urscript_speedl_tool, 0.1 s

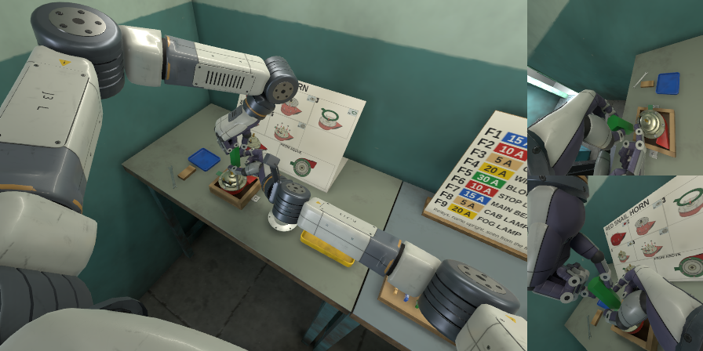R -73 481 486, -87 31 38, 40 0 92, 23, tips 15 21 124, 15 73 125, 6 44 74, -10 40 66, -21 39 59. L -78 439 487, 0 100 0, 100 0 8, 11, tips 16 -29 124, 15 -65 125, 7 -45 62, -10 -43 56, -22 -42 51. Base. Head 24 48. Camera 646, 0 74 67, 100 0 0

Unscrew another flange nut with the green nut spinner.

speedl(in_tool([0.000, 0.000, 0.000, 0.00, 0.00, 0.00]), a=5) # right
rq_move(194) # right
set_thumb([0.000, 0.000, 0.000]) # right
set_index([0.000, 0.000, 0.000]) # right
set_middle([0.000, 0.000, 0.000]) # right
set_ring([0.000, 0.000, 0.000]) # right
set_little([0.000, 0.000, 0.000]) # right
speedl(in_tool([0.000, 0.000, 0.000, 0.00, 0.00, 0.00]), a=5) # left
rq_move(255) # left
set_thumb([0.000, 0.000, 0.000]) # left
set_index([0.000, 0.000, 0.000]) # left
set_middle([0.000, 0.000, 0.000]) # left
set_ring([0.000, 0.000, 0.000]) # left
set_little([0.000, 0.000, 0.000]) # left
set_base([0.000, 0.000, 0.00])
set_head([0.00, 0.00])
